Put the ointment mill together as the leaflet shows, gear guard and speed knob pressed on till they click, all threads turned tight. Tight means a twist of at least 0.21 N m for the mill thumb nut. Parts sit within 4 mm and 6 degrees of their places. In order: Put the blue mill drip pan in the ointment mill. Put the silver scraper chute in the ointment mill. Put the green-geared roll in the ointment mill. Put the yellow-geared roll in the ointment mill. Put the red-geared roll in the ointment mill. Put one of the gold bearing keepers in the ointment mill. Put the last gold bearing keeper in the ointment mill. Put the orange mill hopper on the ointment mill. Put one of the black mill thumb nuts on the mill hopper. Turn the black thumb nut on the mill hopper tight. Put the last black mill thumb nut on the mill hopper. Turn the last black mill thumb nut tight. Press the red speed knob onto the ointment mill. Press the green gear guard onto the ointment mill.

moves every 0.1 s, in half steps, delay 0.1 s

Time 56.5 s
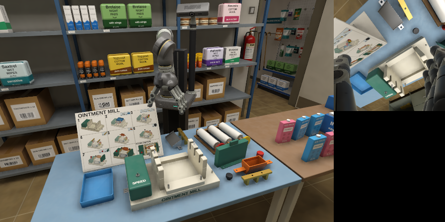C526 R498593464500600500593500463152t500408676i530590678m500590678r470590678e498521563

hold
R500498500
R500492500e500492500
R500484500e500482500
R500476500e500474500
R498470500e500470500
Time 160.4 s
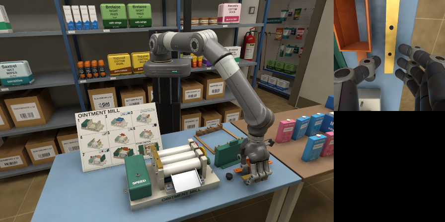C526 R588653404501600495529495404025t500474676i530523678m500523678r470521679e541521469

Rt500507500i500495500m500495500r500493499
Rt500502500i500495500m500495500r500499499
R500502502t500511496i500494498m500495498r500493498
Rt500522490i500488495m500489495r500487495
Rt500531484i500484493m500484493r500482493
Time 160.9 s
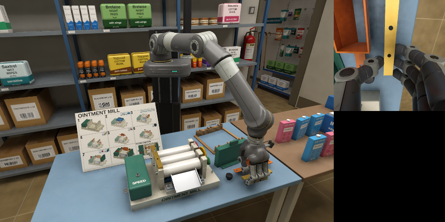C526 R588654404502600495528495404015t500479676i530517679m500517678r470517678e541522469

hold
Ri500483493m500484494
Rr500482493
R500480500500504500500
R498448500500514500500
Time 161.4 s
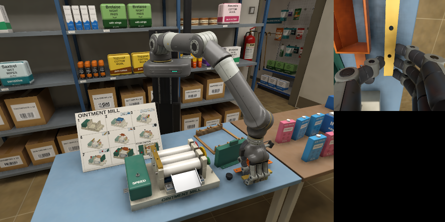C526 R588654404502600495528495404013t500480675i530517678m500517678r470517678e542521469

R496410500500528500500
R488382504502542498500
R474374510502552498500
R456380518504556500500
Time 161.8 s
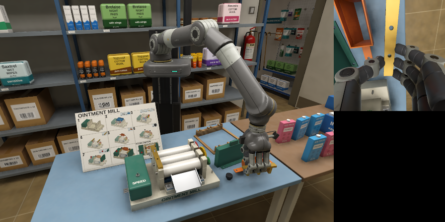C526 R586633405501600494503494400013t500480675i530517678m500517678r470516678e541500473

R432398530504558500500
R410420540502558500500e460394530
R394440546502558500500
R388450548502558500500
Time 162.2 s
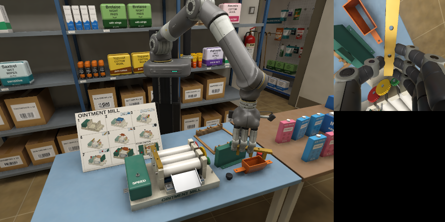C526 R570614413499600495460495408013t500480675i530517678m500517678r470516678e533476481

R388456550502558500500
R388456550502558502500
R390464548502556502500
R396476546500552502500
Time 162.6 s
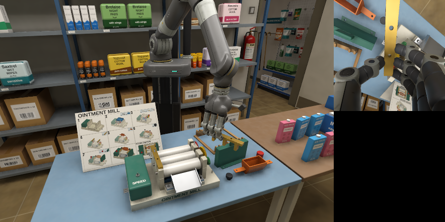C526 R546604424497600497425496434013t500480675i530517678m500517678r470516678e525461490

R412502538500548502500
R440536528500542500500
R466556516500532502500
R484552506500522502500
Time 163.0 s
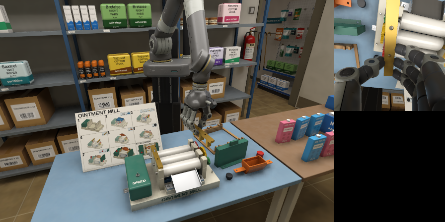C526 R529608432496600498407495464013t500480675i530517678m500517678r470516678e524460489

R498532502500512500500
R498512500
hold
hold
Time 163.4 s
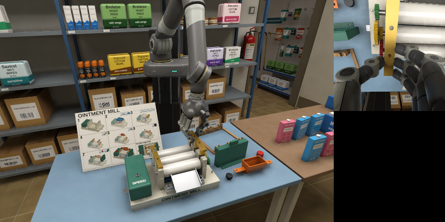C526 R528615432495600499404495471013t500480675i530517678m500517678r470516678e525464487

hold
R500498502496498500500
R500502502494498500500
R502506502
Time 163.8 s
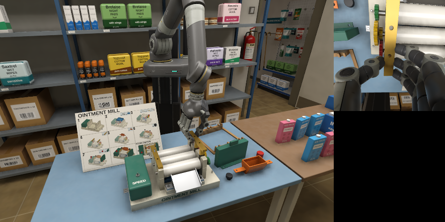C526 R528615432495600497405494470013t500480675i530517678m500517678r470516678e525463487

R500508502
R500508500498500498500i500482492r500483493
R498506500
R498506500
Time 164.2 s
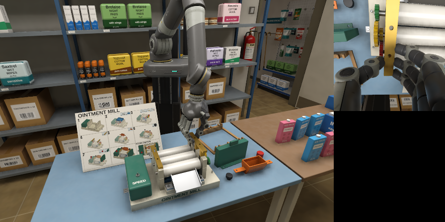C526 R528618432495600497405495470013t500480675i530517678m500517678r470516678e525465486

R500508502
R502508502
R500508500
R500506500
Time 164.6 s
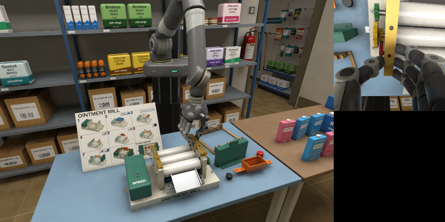C526 R528620432495600497405495470013t500480675i530517678m500517678r470516678e526466485

R500506500
R500508500
R498508500
R498506500
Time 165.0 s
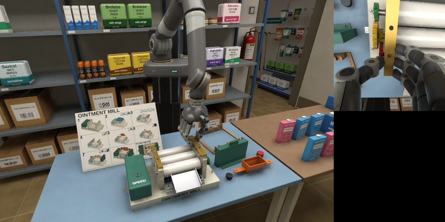C526 R528622432495600497405495470013t500480675i530517678m500517678r470516678e526468483

R500506500
R500508502
R500508502
R498506500
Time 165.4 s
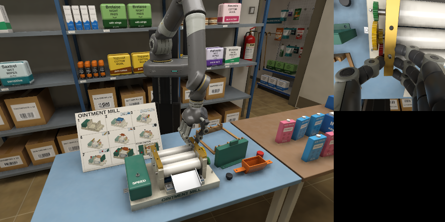C526 R529624432496600497405495470013t500480675i530517678m500517678r470517678e526469483

hold
hold
Rt500515494i500490496m500491497r500492497
R498502500t500499500i500499500m500499500r500499500
